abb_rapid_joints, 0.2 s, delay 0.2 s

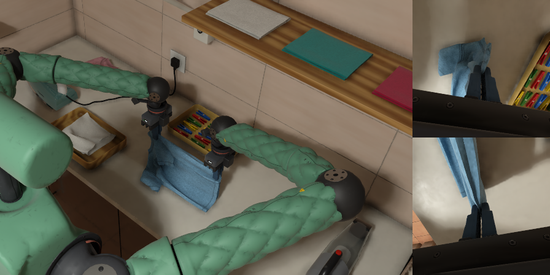R joints 105 32 -117 108 -84 67 -17, 731 -67 138, 0 0 -100, 100 -1 0, 5. L joints 82 50 -88 110 83 -87 -29, 735 215 138, 1 0 -100, 100 0 1, 4. Torso joints 785. Base. Camera -229 -648 1340, 61 41 -68, 62 -78 8
T_ROB_R: MoveAbsJ [104.6,31.6,-117.4,107.6,-84.2,67.4,-17.2], vmax, fine, tool0;
T_ROB_R: g_MoveTo 4.6;
T_ROB_L: MoveAbsJ [81.6,49.6,-88.2,110.2,82.5,-86.9,-29.4], vmax, fine, tool0;
T_ROB_L: g_MoveTo 3.9;
Set_torso [785.1];
Set_base [0.0,0.0,0.0];

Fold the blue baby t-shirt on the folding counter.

T_ROB_R: MoveAbsJ [104.9,31.7,-118.0,109.3,-86.8,66.5,-14.9], vmax, fine, tool0;
T_ROB_R: g_MoveTo 0.0;
T_ROB_L: MoveAbsJ [81.3,50.3,-88.4,112.1,80.4,-86.1,-28.1], vmax, fine, tool0;
T_ROB_L: g_MoveTo 0.0;
